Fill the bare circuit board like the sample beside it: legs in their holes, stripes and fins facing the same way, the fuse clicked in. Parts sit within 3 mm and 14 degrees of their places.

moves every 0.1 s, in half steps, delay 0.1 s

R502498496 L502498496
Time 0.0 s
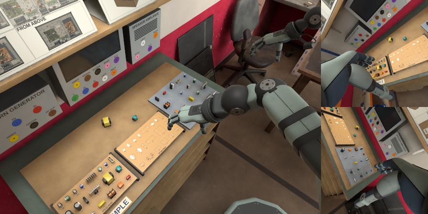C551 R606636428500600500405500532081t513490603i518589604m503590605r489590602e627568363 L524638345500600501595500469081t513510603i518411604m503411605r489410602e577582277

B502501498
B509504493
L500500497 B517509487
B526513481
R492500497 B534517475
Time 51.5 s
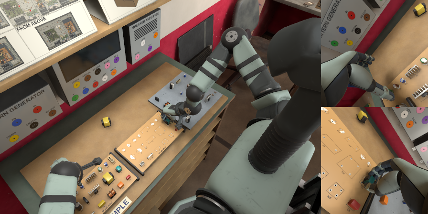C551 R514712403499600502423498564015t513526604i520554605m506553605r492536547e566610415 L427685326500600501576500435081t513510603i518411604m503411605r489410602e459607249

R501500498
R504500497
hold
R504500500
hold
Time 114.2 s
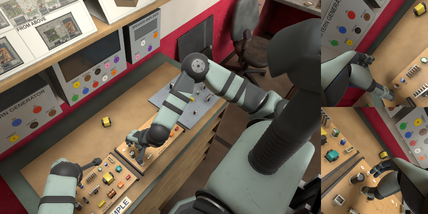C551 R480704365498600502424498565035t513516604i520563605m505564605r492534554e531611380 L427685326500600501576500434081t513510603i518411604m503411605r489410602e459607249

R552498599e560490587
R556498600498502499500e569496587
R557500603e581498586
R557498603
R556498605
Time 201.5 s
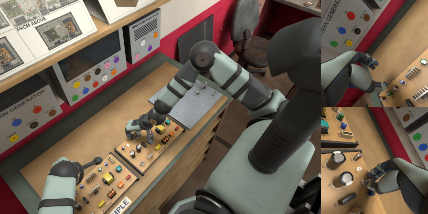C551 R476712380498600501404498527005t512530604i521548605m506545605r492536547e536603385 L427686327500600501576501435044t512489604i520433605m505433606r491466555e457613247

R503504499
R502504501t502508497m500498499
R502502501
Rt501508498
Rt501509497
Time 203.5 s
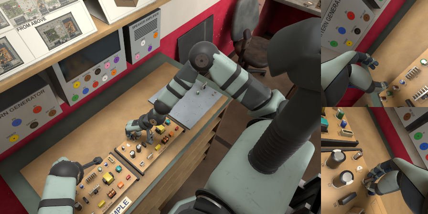C551 R476713381498600501404498527008t513527604i521550605m505545605r492536547e536604385 L427686327500600501576501435044t512489604i520433605m505433606r491466555e457613247

Rt500495500i500505500m500506500
Rt500492500i499508500m500511500r500499504
R504496500t500490500i499510500m500513500
R504490500i500508500m500510500r500499504
R503480499t500497500r500499504
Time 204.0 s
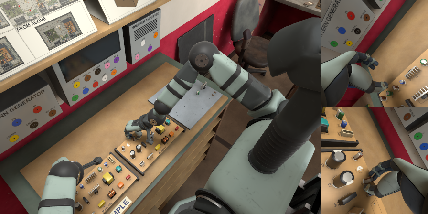C551 R476712381498600501404498527024t513520604i520557605m505556605r492535550e536604385 L427686327500600501576501435044t512489604i520433605m505433606r491466555e457613247

R504472502t500499500i500502500r500499504
R516466512
R532464526r500500502
R557472547
R576482568500498500500
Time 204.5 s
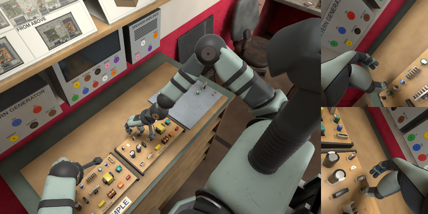C551 R479705383498600501404498527033t513517604i520562605m506562605r492534555e541597386 L427686327500600501576501435044t512489604i520433605m505433606r491466555e457613247

R587490577
R590496581498496499500
R591498579
R592500580
R592500582500498500500
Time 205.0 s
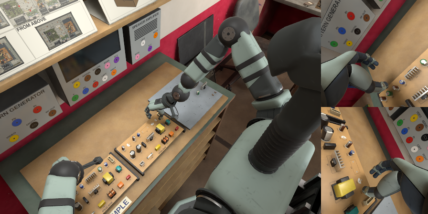C551 R501703404498600500403498525033t513517604i520562605m505562605r492534555e561593402 L427686327500600501576501435044t512489604i520433605m505433606r491466555e457613247

R593500583501496498500
R592498582e594510536
R591498582498498499500e589512527
R592500582498498499500e580512519
R590500581501496498500e569512513
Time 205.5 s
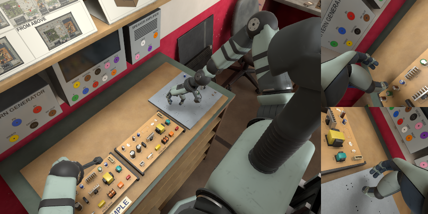C551 R526703426499600500403500523033t513517604i520562605m505562605r492534555e586594412 L427686327500600501576501435044t512489604i520433605m505433606r491466555e457613247

R590502581
R590504581501498498500
R581514572501498498500
R570524563501498498500
R547532540
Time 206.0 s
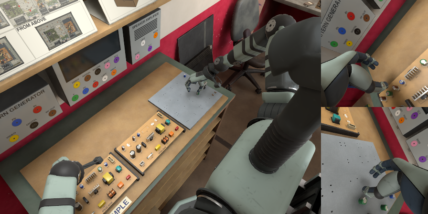C551 R550705447501600500402501520033t513517604i520562605m505562605r492534555e602599415 L427686327500600501576501435044t512489604i520433605m505433606r491466555e457613247

R524530520
R508520506500500500500
hold
hold
hold
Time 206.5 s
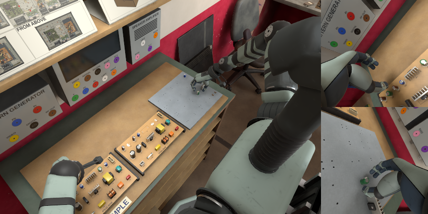C551 R557711453501600499402501520033t513517604i520562605m505562605r492534555e605605418 L427686328500600501576501435044t512489604i520433605m505433606r491466555e457613247

hold
hold
hold
R500498496
hold
hold
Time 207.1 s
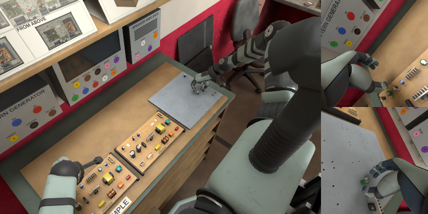C551 R557711453501600499402501520033t513517604i520562605m505562605r492534555e605605418 L427686328500600501576501435044t512489604i520433605m505433606r491466555e457613247

hold
R501506498t500503500i500496500m500497500
R501514498t500507500i500493500m500494500
R501518498502498501500t500510500i500490500m500491500
R500516500t500510500i500494500m500490500
R500512500t500504500i500494500m500495500
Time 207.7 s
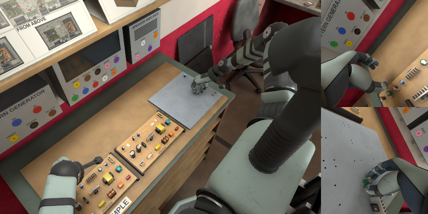C551 R557714453501600500402501519018t513524604i520554606m506554605r492534555e604607419 L427686328500600501576501435044t512489604i520433605m505433606r491466555e457613247

R501508498t500503500i500496500m500496500
Rt500502499i500498499m500499499
Rt501509497i499496498m500496498r500500498
Rt502515494i499493497m499494497
Rt502516494m499493497r500500497
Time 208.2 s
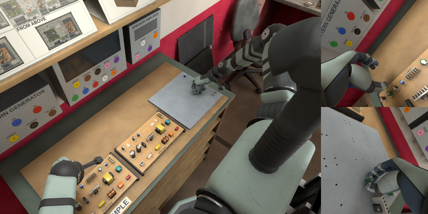C551 R557716453501600500402501519009t513529604i520551605m505550604r492534554e604609420 L427686328500600501576501435044t512489604i520433605m505433606r491466555e457613247

Rt501516494i498491497
R501494498m500493497r500500498
R501482498i498490497r500500498
R501468498t502516494r500500498
R494454490r500500498
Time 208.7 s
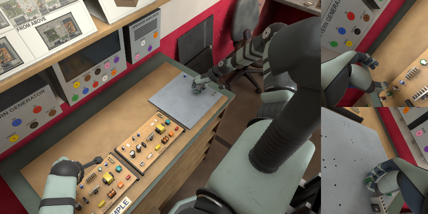C551 R557714453501600500402501519008t513529603i520551605m505549604r492534551e604608419 L427686328500600501576501435044t512489604i520433605m505433606r491466555e457613247

R482446478r500500498
R456448457r500500498e488456479
R432458434e472458480
R418476421
R413488414499500502500i498490496r500501499
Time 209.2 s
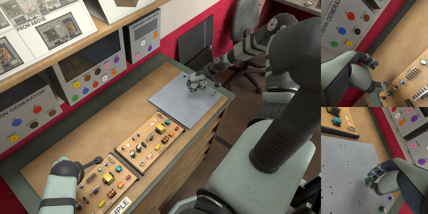C551 R543701440501600501402501519008t513529603i520550605m505549604r492534548e599595413 L427686327500600501576501435044t512489604i520433605m505433606r491466555e457613247

R411496413
R411498413
R411500413
R413498414r500501499
R413498414
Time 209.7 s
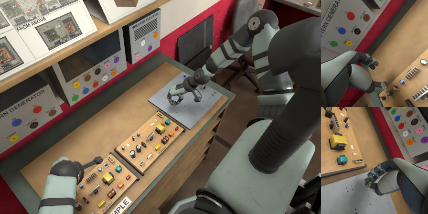C551 R520701420500600500402500519008t513529603i520550605m505549604r492535547e582592411 L427686327500600501576501435044t512489604i520433605m505433606r491466555e457613247

R411500413499502502500
R413500414
R414498416
R414498416
R414498416
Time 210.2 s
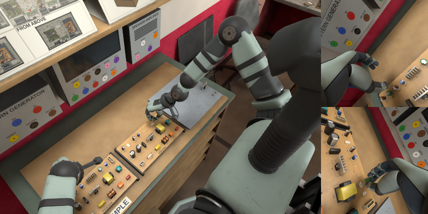C551 R495701396499600500402499520008t513529603i520550605m505549604r492536547e558591399 L427686327500600501576501435044t512489604i520433605m505433606r491466555e457613247

R413500414501500503500
R416504417
R429516430
R448528451
R474536476
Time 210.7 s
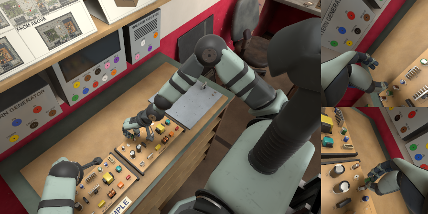C551 R473703375498600500402498520008t513529603i520550605m505549604r492536547e539596382 L427686327500600501576501435044t512489604i520433605m505433606r491466555e457613247

R495536493
R504524500
hold
hold
hold
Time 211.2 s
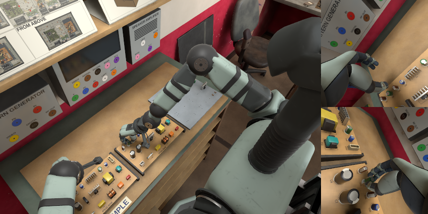C551 R471710373498600500402498520008t513529603i520550605m505549604r492536547e534603380 L427686327500600501576501435044t512489604i520433605m505433606r491466555e457613247

R502498501
hold
R503500504500502500500
R503502504500506500500
R503504504e497512505
R502506501
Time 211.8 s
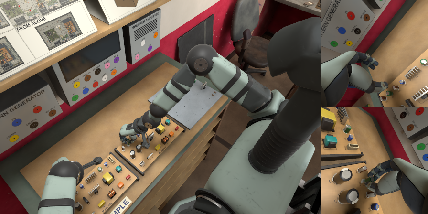C551 R471710374498600500402498522008t513529603i520550605m505549604r492536547e534603379 L427686327500600501576501435044t512489604i520433605m505433606r491466555e457613247

R502506501
R503504499
R502502501
hold
R503500499500502500500
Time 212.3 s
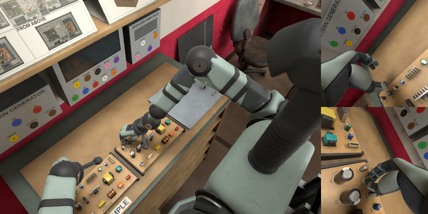C551 R471712374498600500403498522008t513529603i520550605m505549604r492536547e533605380 L427686327500600501576501435044t512489604i520433605m505433606r491466555e457613247

hold
R504500500
hold
R504500502
R502500501
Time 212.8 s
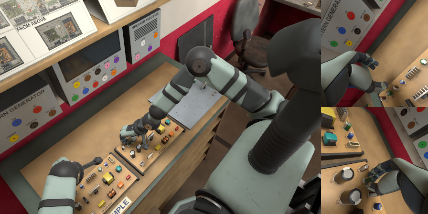C551 R471712374498600500403498523008t513529603i520550605m505549604r492536547e533605380 L427686327500600501576501435044t512489604i520433605m505433606r491466555e457613247

R502502501
R503504499
R503504499
hold
hold
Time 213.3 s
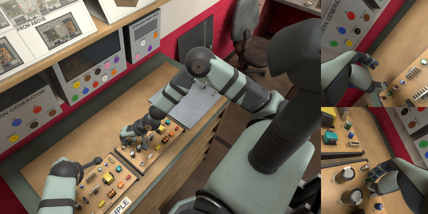C551 R471713374498600500403498523008t513529604i520550605m505549604r492536547e533606380 L427686327500600501576501435044t512489604i520433605m505433606r491466555e457613247

hold
hold
R504500502
hold
hold
R504498502t502512496i498492497m500495498
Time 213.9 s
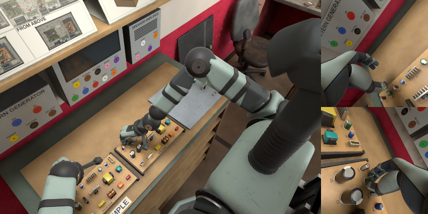C551 R471713374498600500403498523008t513529604i520550605m505549604r492536547e533606380 L427686327500600501576501435044t512489604i520433605m505433606r491466555e457613247

Rt501504499i499497499m500498499
Rt500499500i500501500m500501500
hold
Rm500501500
Rt500499500i500501500m500501500
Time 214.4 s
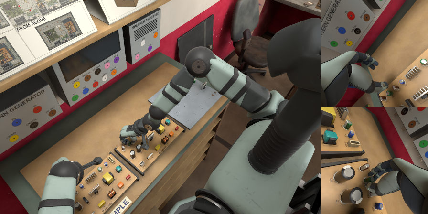C551 R471713374498600500403498523011t513527604i520552605m505551605r492536547e533606380 L427686327500600501576501435044t512489604i520433605m505433606r491466555e457613247

R503498499t500497500i500503500m500503500
R503496499t500492500i500507500m500508500r500499502
R503494499t500490501i500509500m500510501r500499504
R503490499r500500505
R503482499m500504500r500499505
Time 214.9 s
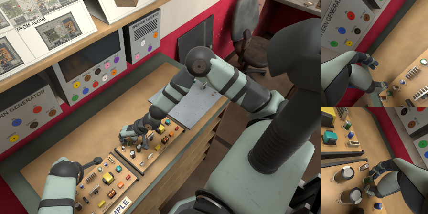C551 R471712374498600500403498523028t513519604i520560605m505559605r492535549e533605380 L427686327500600501576501435044t512489604i520433605m505433606r491466555e457613247

R505472503r500499504
R517468519r500499503
R533472538
R554480564500498500500r500500501
R570488585r500500501
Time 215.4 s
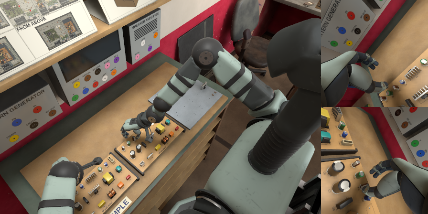C551 R476706380498600501403498523033t513516605i520562605m505562605r492534555e538599383 L427686327500600501576501435044t512489604i520433605m505433606r491466555e457613247

R579494594
R583496600
R583498600
R582498597498498499500
R582498597
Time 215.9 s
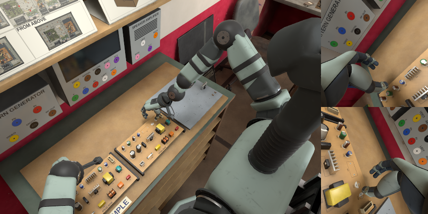C551 R497705406498600500402498522033t513516605i520562605m505562605r492534555e555595400 L427686327500600501576501435044t512489604i520433605m505433606r491466555e457613247

R581498599
R582500602
R583500600
R583498600501498498500
R583498600e567520528
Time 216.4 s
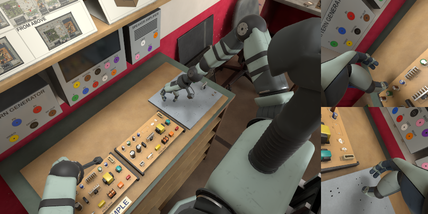C551 R519705433499600500402499521033t513516605i520562605m505562605r492534555e576597412 L427686327500600501576501435044t512489604i520433605m505433606r491466555e457613247

R581498599
R581500599
R581500599
R578502596
R575508589501498498500
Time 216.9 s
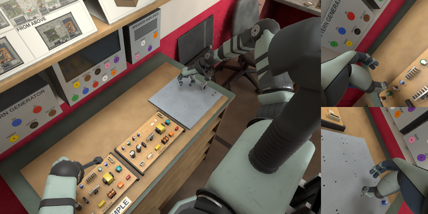C551 R541705460500600500402500521033t513516605i520562605m505562605r492534555e592604418 L427686328500600501576501435044t512489604i520433605m505433606r491466555e457613247

R565514578
R545522553
R525524530
R512516512
hold
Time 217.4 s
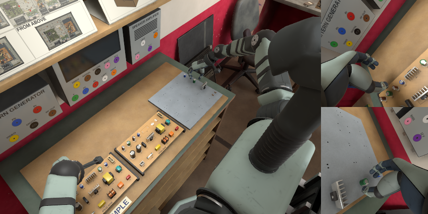C551 R555711476501600499402501520033t513516605i520562605m505562605r492534555e598617423 L427686328500600501576501435044t512489604i520433605m505433606r491466555e457613247

hold
hold
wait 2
R499498497
R497496496
hold
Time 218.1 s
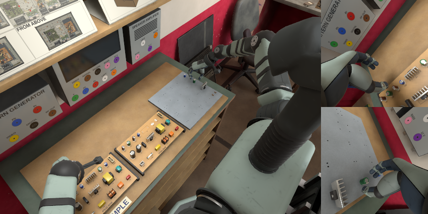C551 R554711475501600500402501520033t513516605i520562605m505562605r492534555e598617423 L427686328500600501576501435044t512489604i520433605m505433606r491466555e457613247

hold
hold
R502508496500502500500t500505500i500496500m500497500
R502516496t500508500i500493500m500494500
R502520496500502500500t500511500i500490500m500491500
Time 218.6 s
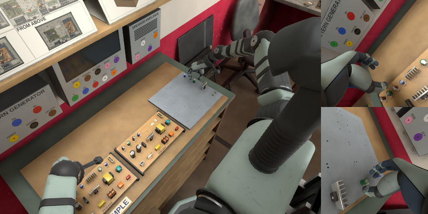C551 R554712475501600500402501521029t513519605i520560605m505560605r492534555e598617423 L427686328500600501576501435044t512489604i520433605m505433606r491466555e457613247

R501518498t500505500i500494500m500490500
R501512498t500505500i500494500m500495500
R502508496t500501500i500499500m500501500
Rt500508498i499496499m500498499r500500499
Rt501515495i498493498m500494498r500500497
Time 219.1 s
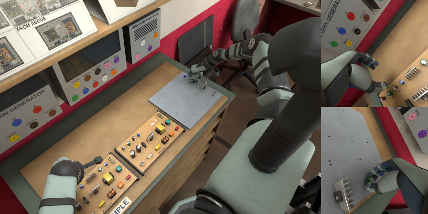C551 R554716475501600500402501521013t513527605i520552606m505552605r492534555e597621424 L427686328500600501576501435044t512489604i520433605m505433606r491466555e457613247

R501498498t502517494i498491497m500492497
hold
Ri499490497m499493497r500500498
R501494498r500500498
R501482498r500500498
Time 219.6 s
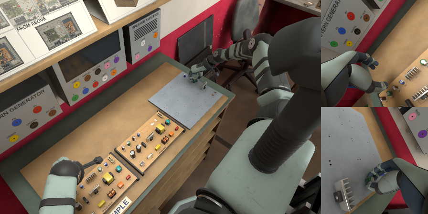C551 R554716475501600500402501521008t512530604i520551605m505550605r492534552e597621424 L427686328500600501576501435044t512489604i520433605m505433606r491466555e457613247

R500468496
R490460484500508500500t502514495i498492497m500494498r500500498
R477458469500518500500t502513496m500495498
R458464444500532500500t502512496i498493497r500500498
R440474422500546500500r500501498e480430473
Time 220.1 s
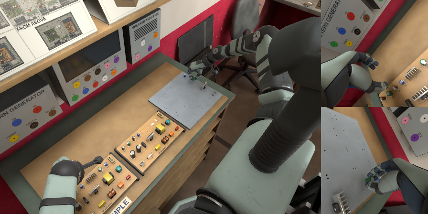C551 R551707471500600500405501531008t512529604i520550605m505550605r492534549e597612421 L427686328500600501576501435044t512489604i520433605m505433606r491466555e457613247

R433486410502554501500t502512496e467442473
R429494403502556501500
R429498403500556500500r499501499
R427498403500558500500
R429500404500560500500
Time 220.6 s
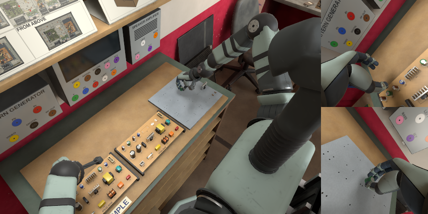C551 R531705447500600501431500573008t513529604i520550605m505550605r491536547e585596414 L427686328500600501576501435044t512489604i520433605m505433606r491466555e457613247

R431500404502558501500t501513495
R431500404502558501500
R428498405502560501500
R431498409502560501500t502514495i498491497m500494497
R433502410502558501500t502516495m500493497
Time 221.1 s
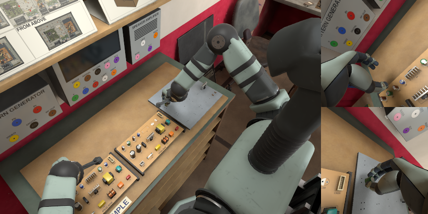C551 R511704421500600502478498597008t512529604i520550605m505550605r491536547e550595395 L427686327500600501576501435044t512489604i520433605m505433606r491466555e457613247

R438508417502552501500t502517494i498490497
R448514428500544500500
R464518450499532502500t502515495
R481522471499518502500t502513495i499492497m500494497e474544485
R494514488500508500500t501512496i499493497m500495497e488530501
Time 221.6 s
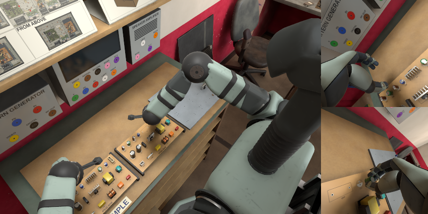C551 R496709402500600503519497598008t512530604i520550606m505550605r491536547e530609376 L427686327500600501576501435044t512489604i520433605m505433606r491466555e457613247

R501504498t501510497i499494498m500495498
Rm500496498
R502498501t501512496i498493498m500495498
hold
R501502503500502500500
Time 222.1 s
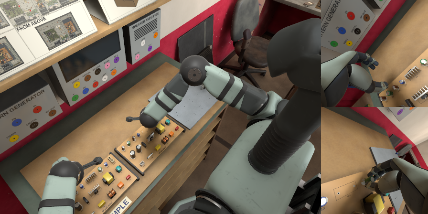C551 R496709401501600503520497598009t512529604i520550605m505550605r491536547e529610376 L427686327500600501576501435044t512489604i520433605m505433606r491466555e457613247

R501506503t502511497
R501508503499502502500
R502508501
R504506500t501510497m500496498
Rt501509497i499494498
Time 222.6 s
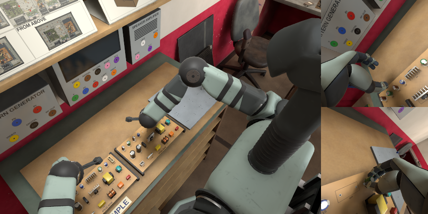C551 R495711402500600503521498598009t513529605i520551606m505550605r491536547e529612376 L427686327500600501576501435044t512489604i520433605m505433606r491466555e457613247

R504502502
Rt501508497m500497499
R502500501
R501498498t501510497m500496499
R504500497t501513496i499492497m500495498
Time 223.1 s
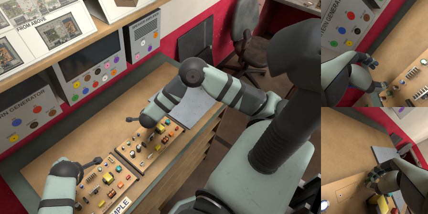C551 R495712402500600503521498598009t512529604i520550605m505550605r491536547e529612376 L427686327500600501576501435044t512489604i520433605m505433606r491466555e457613247

Rt502515495m500494497
Rt502514495
R502502501
R502504501t502513496
R503506499
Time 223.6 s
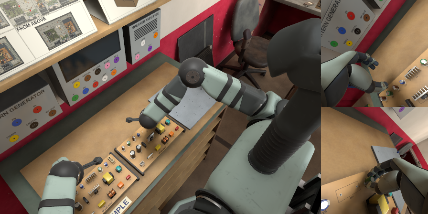C551 R495712402500600503521498598008t512529604i521550605m505550605r491536547e528612376 L427686327500600501576501435044t512489604i520433605m505433606r491466555e457613247

hold
hold
hold
R502498501t501506498i499496499m500497499
Rt500500499i500499500m500499500
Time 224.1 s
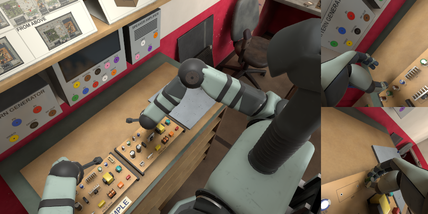C551 R495713402500600503521497598008t512529604i521550605m505550605r491536547e528613376 L427686327500600501576501435044t512489604i520433605m505433606r491466555e457613247

Rt500499500i500501500m500501500
R503498499
Rt500499500i500501500m500502500
Ri500501500
Rt500495500i500505500m500505500
